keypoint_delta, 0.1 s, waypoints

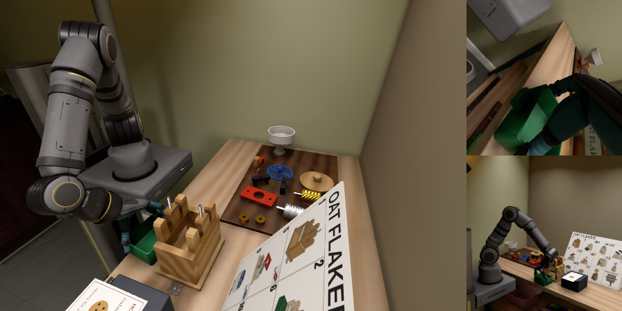R -215 418 356, 22 97 -10, 48 -1 88, 81, tips 12 -17 100, 17 91 104, 3 88 105. Base. Camera 453, -1 51 86, 100 2 0

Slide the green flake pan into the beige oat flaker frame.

R500502500500499500500499500t501500499i500499501m500493500 B500500500
